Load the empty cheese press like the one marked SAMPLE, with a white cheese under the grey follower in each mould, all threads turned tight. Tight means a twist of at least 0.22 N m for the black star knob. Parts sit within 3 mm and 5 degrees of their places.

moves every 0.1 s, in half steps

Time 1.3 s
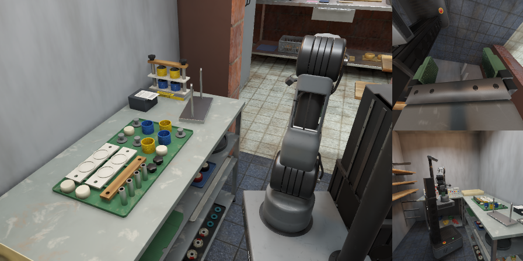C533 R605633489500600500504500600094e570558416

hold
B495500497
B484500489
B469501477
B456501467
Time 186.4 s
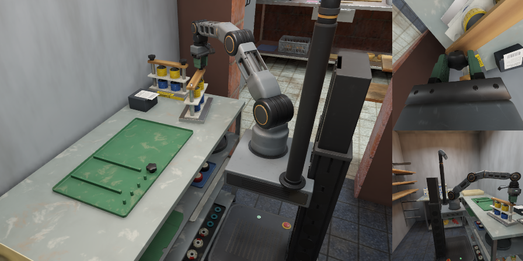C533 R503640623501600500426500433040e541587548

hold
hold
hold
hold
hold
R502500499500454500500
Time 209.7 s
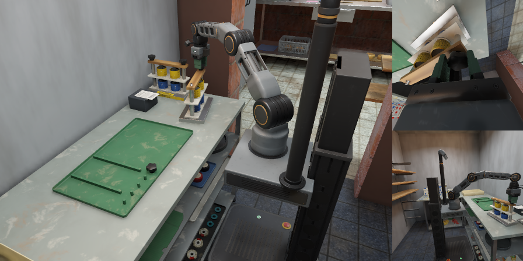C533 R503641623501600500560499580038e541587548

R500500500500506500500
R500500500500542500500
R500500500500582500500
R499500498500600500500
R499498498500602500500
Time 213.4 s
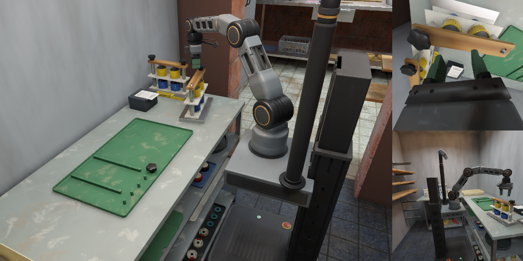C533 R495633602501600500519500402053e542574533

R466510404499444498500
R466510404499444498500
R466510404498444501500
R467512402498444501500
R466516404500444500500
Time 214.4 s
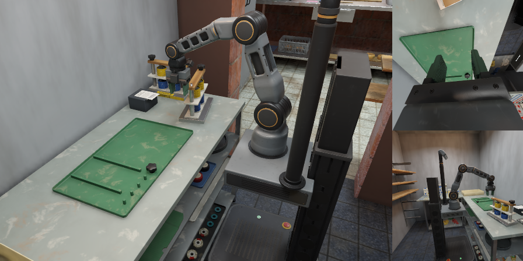C533 R477645549501600501595499468053e544563509

R468538411498448501500
R468540411498448501500
R467540410498448501500
R469540409498448501500
R468538411500450500500
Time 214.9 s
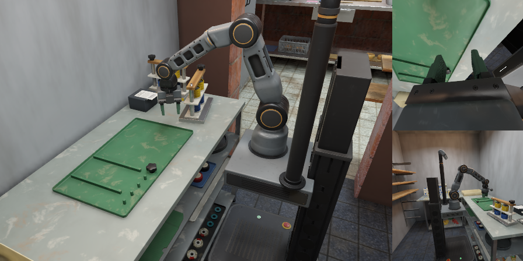C533 R469656524501600501598499518053e539564503

R468538411500450500500
R467540410498448501500
R467540410498448501500
R468538411500448500500
R468538411500448500500
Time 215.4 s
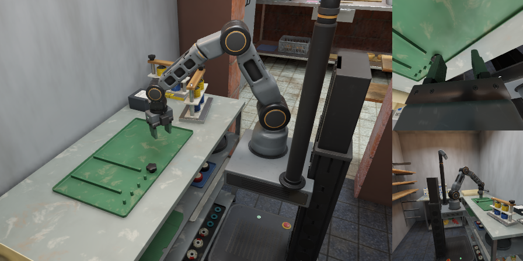C533 R460667499500600501578499563053e530567496

R467540410498448501500
R468540411498448501500
R472540421500454500500
R475540433500462500500
R484538456497474499500
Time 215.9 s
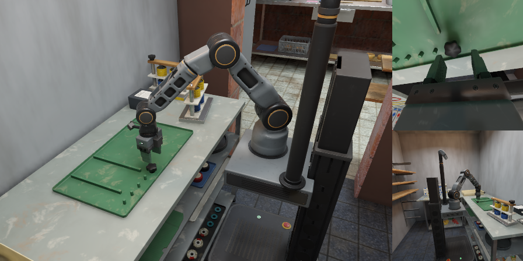C533 R453678478500600501544499590053e519575487

R492536476497486499500
R496522493
R497508499
R500502500
hold
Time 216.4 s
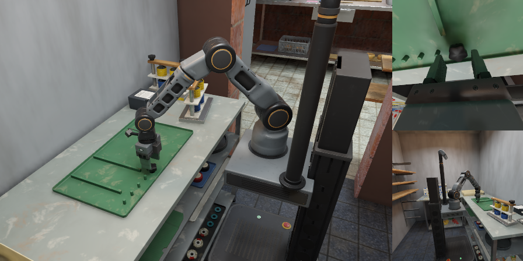C533 R452682476501600500541500591053e516578485

hold
hold
R500510500501500502500
R500522500
R500526500
R501524502500498500481
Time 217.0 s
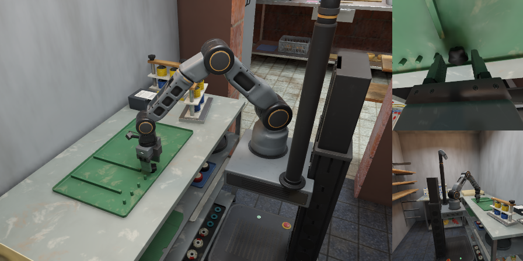C533 R452686476500600501541500591053e514580485

R501518502
R500510500
R500504500
hold
hold
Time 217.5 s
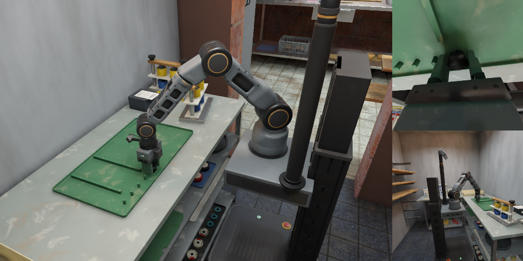C533 R452689476500600501540500591040e513581485

hold
hold
hold
R500480500
R502458503500498500500
R508444516500488500500
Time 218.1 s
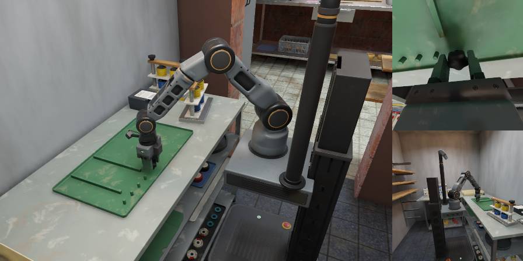C533 R452683477500600501539500592040e515579485

R514442534500476500500
R523446559500460500500
R530452575500446500500
R534456585502440499500
R534458585502438499500
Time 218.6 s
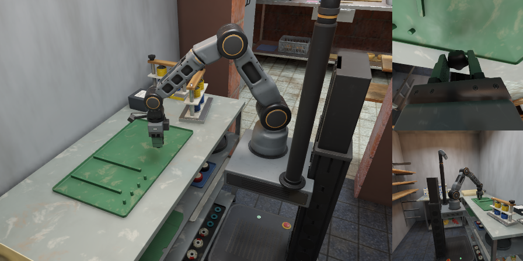C533 R459669495499600500494500600040e527569493

R534458585502436499500
R534456585500438500500
R535456587500438500500
R535458587502438499500
R534458585502438499500
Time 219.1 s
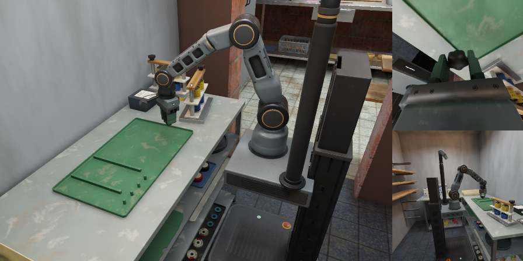C533 R469657518499600499439500580040e538564500

R534456585502436499500
R535456587502436499500
R534458585502438499500
R532458586500438500500
R532456586500438500500
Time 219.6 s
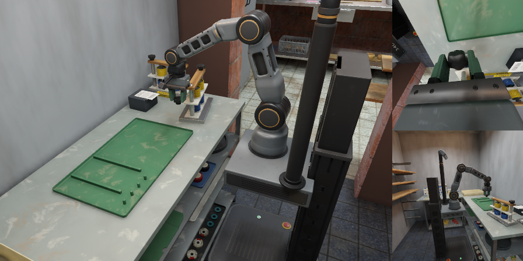C533 R478645542500600499405500532040e546562504

R535456587502438499500
R535456587502436499500
R534458585500436500500
R533462583500438500500
R530472578502444499500
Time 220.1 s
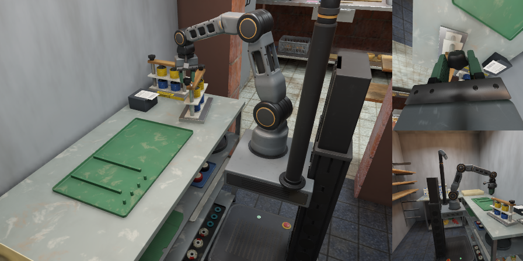C533 R487634565500600499403500474040e548562510

R525486567502452499500
R517506546500464500500
R510520527500478500500
R505518511
R502508503
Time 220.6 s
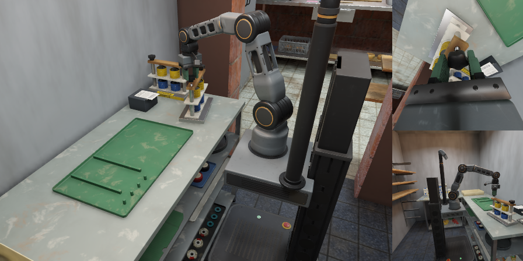C533 R491636574501600499412500452040e547564515

R502502499501500502500
hold
R500500500500500500500
hold
hold
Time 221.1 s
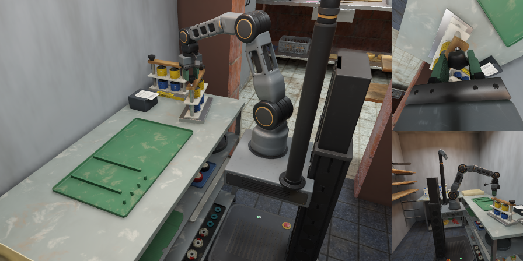C533 R491636574501600499412500452040e547564515

R499510498
R499522498
R500520500
hold
R500502500
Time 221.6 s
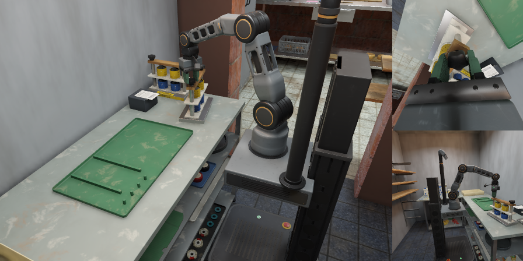C533 R491640574501600499412500452040e546564516

hold
hold
R498500501500546500500
R498500501500592500500
R498500501500606500500
R498500501500608500500
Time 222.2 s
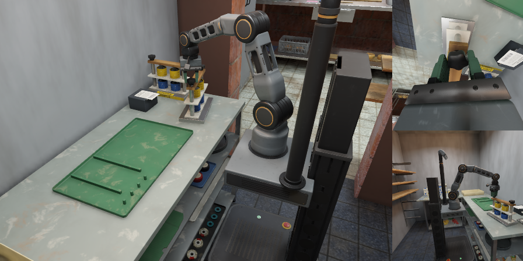C533 R491640574500600499400501504040e547564516

R498500501500610500500
R498500501500610500500
R498500501500610500500
R498500501499610498500
R498500501499608498500
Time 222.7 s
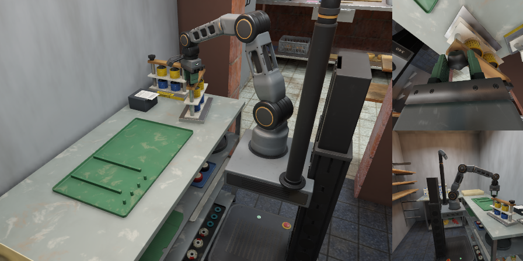C533 R491640574500600499452501588040e547564516

R498500501499608498500
R498500501499610498500
R497500502499610498500
R497500502500608500500
R497500502500610500500
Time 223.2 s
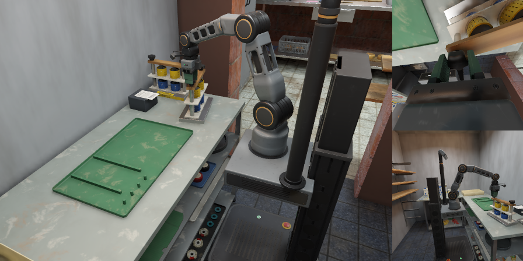C533 R491640574500600500550500587040e547564516

R497500502500610500500
R497500502500610500500
R497500502500610500500
R497500502500610500500
R499500503500608500500
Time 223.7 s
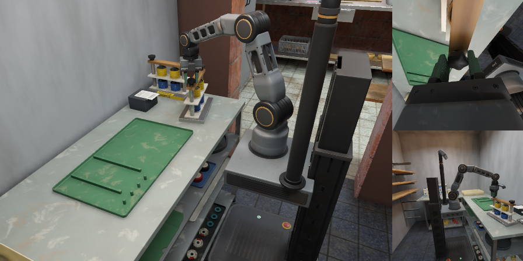C533 R491640574500600499600500501040e547564516

R499500503502608499500
R499500503502610499500
R499498503499610498500
R499498503499610498500
R499498503499610498500
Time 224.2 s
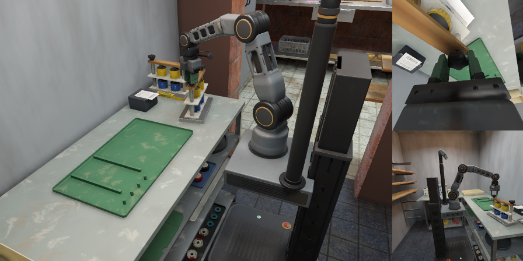C533 R491640574500600500552500415040e547564516

R499498503499608498500
R499498503499610498500
R499498503500610500500
R499498503500602500510
R499498503500564500509
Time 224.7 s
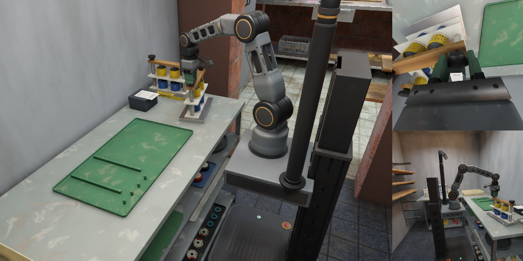C533 R491640574500600499456500410040e547564516

R499498503500524500500
R499498503500506500500
hold
R499500498
hold
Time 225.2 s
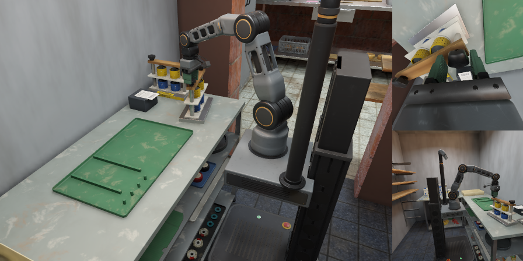C533 R491640574500600499446500416049e546564516

hold
hold
R502500499500454500500
R500500500500408500500
R500500500500392500500
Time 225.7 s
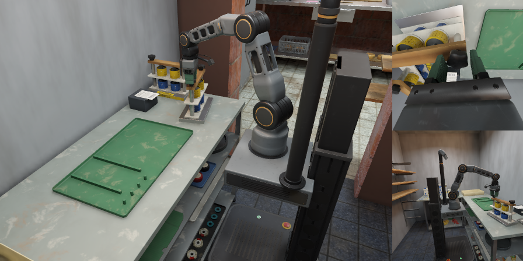C533 R491640574501600500488500401049e547564516

R500500500500392500500
R500500500500392500500
R500500500500390500500
R500500500498390501500
R500500500498392501500
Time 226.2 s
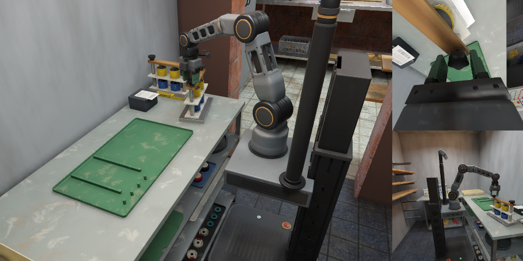C533 R491640574501600499579499439049e546564516

R500500500500392500500
R500500500500392500500
R500500500500392500500
R501500502500392500500
R500500500500390500500
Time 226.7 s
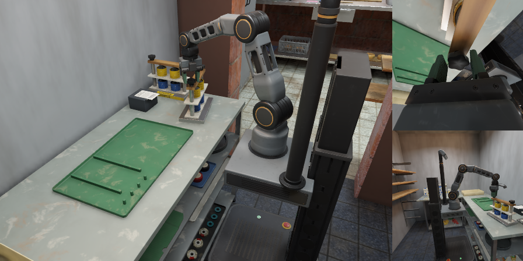C533 R491640574501600500593499537049e546564516

R500498500498390501500
R500500500498392501500
R500500500501392502500
R500500500501390502500
R500500500500390500500
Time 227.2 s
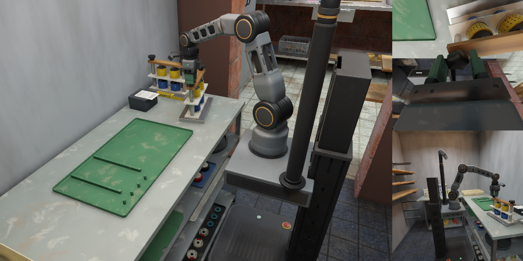C533 R491640574500600500516500599049e547564516

R500500500500392500500
R500500500500392500500
R500500500500392500500
R500500500500392500500
R500500500500392500500
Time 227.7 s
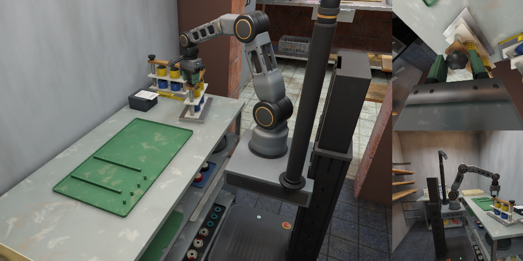C533 R491640574501600499423501564049e546564516

R500500500500390500500
R500500500500392500500
R500500500498392501500
R500500500498390501500
R500500500501398502486
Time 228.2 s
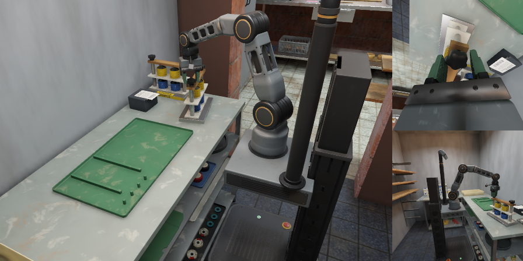C533 R491640574501600499406500467049e546564516

R500500500501438502500
R500502500500488500500
R500502500500544500500
R500500500500588500500
R499500498500606500500
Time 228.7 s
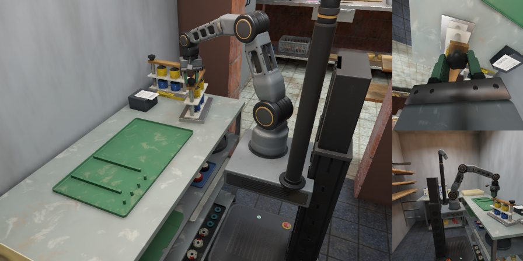C533 R491640574501600499400500493039e546564516

R499500498500608500500
R497500499500610500500
R497500499500608500500
R497500499500608500500
R497500499499608498500
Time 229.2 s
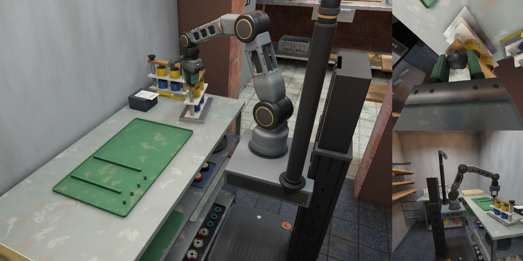C533 R491640574500600500443500582039e547564516

R497500499499608498500
R496500500500610500500
R496500500500608500500
R496500500500608500500
R497500502500608500500
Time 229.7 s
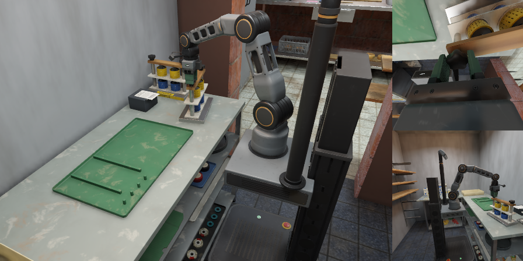C533 R491640574501600500531500595039e547564516

R497500502500608500500
R497500502500610500500
R498500504500610500500
R498498504500610500500
R498498504502608499500
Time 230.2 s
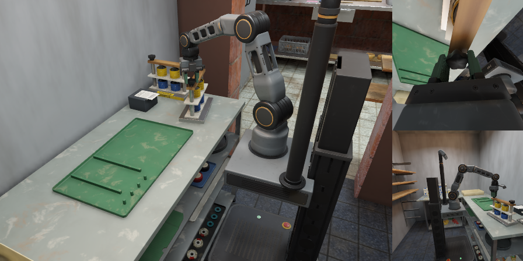C533 R491640573500600499599500512039e547564516

R498498504502610499500
R498498504502608499500
R499498506502608499500
R500498504502608499500
R500498504500610500500
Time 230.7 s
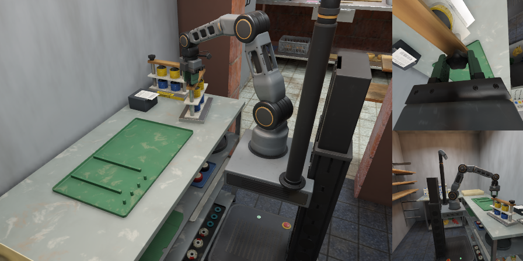C533 R491640574500600500569500428039e547564516

R500498504499610498500
R499498503499610498500
R501498502499608498500
R501498502500608500500
R501498502500602500510
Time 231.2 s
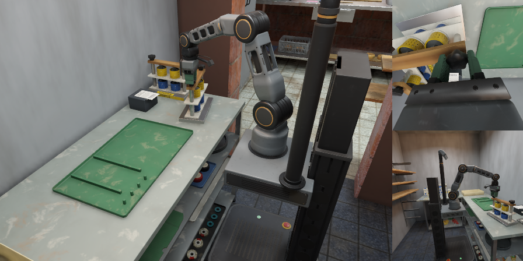C533 R491640574500600499464500407039e547564516

R501498502499564498500
R500498500499524498500
hold
hold
hold
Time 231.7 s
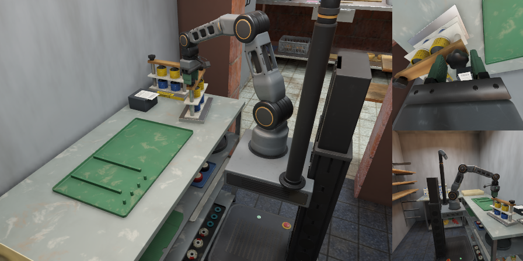C533 R491640574501600499446500416049e546564516

hold
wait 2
R500500500500454500500
R500500500501408502500
R500500500501394502500
R500500500500392500500
